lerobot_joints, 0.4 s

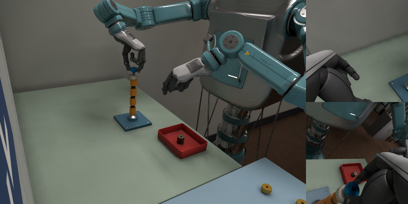R joints 81 25 -65 69 107 -99 -83, 492 -123 233, 0 0 -100, -62 78 0, 14, tips 15 26 124, 15 67 125, 7 44 65. L joints 50 43 -52 130 39 -74 80, 451 82 217, 1 -50 -87, -100 -1 0, 30, tips 15 -15 125, 15 -78 125, 6 -43 74. Torso joints 325. Base. Camera 892 663 514, -48 -76 -43, -86 51 6
{"right_j1.pos": 81.1, "right_j2.pos": 25.2, "right_j3.pos": -64.5, "right_j4.pos": 69.1, "right_j5.pos": 107.3, "right_j6.pos": -99.2, "right_j7.pos": -82.6, "right_grip.pos": 15, "right_thumb_x.pos": 15.2, "right_thumb_y.pos": 25.9, "right_thumb_z.pos": 124.0, "right_index_x.pos": 15.1, "right_index_y.pos": 66.5, "right_index_z.pos": 125.3, "right_middle_x.pos": 6.7, "right_middle_y.pos": 44.0, "right_middle_z.pos": 64.8, "left_j1.pos": 50.2, "left_j2.pos": 43.4, "left_j3.pos": -51.7, "left_j4.pos": 130.3, "left_j5.pos": 38.6, "left_j6.pos": -74.3, "left_j7.pos": 80.4, "left_grip.pos": 31, "left_thumb_x.pos": 14.7, "left_thumb_y.pos": -15.3, "left_thumb_z.pos": 124.6, "left_index_x.pos": 14.9, "left_index_y.pos": -77.5, "left_index_z.pos": 125.5, "left_middle_x.pos": 6.2, "left_middle_y.pos": -43.5, "left_middle_z.pos": 74.1, "t1.pos": 324.7, "forward.pos": 0.0, "left.pos": 0.0, "turn_left.pos": 0.0}

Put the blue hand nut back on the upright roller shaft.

{"right_j1.pos": 80.7, "right_j2.pos": 25.2, "right_j3.pos": -64.6, "right_j4.pos": 69.1, "right_j5.pos": 107.1, "right_j6.pos": -98.9, "right_j7.pos": -82.9, "right_grip.pos": 1, "right_thumb_x.pos": 16.1, "right_thumb_y.pos": 31.6, "right_thumb_z.pos": 123.0, "right_index_x.pos": 16.3, "right_index_y.pos": 61.0, "right_index_z.pos": 124.0, "right_middle_x.pos": 6.6, "right_middle_y.pos": 44.1, "right_middle_z.pos": 64.8, "left_j1.pos": 50.2, "left_j2.pos": 43.4, "left_j3.pos": -51.7, "left_j4.pos": 130.3, "left_j5.pos": 38.6, "left_j6.pos": -74.3, "left_j7.pos": 80.4, "left_grip.pos": 32, "left_thumb_x.pos": 14.8, "left_thumb_y.pos": -15.2, "left_thumb_z.pos": 124.6, "left_index_x.pos": 14.9, "left_index_y.pos": -77.6, "left_index_z.pos": 125.5, "left_middle_x.pos": 6.2, "left_middle_y.pos": -43.5, "left_middle_z.pos": 74.2, "t1.pos": 324.7, "forward.pos": 0.2, "left.pos": -0.1, "turn_left.pos": 0.0}
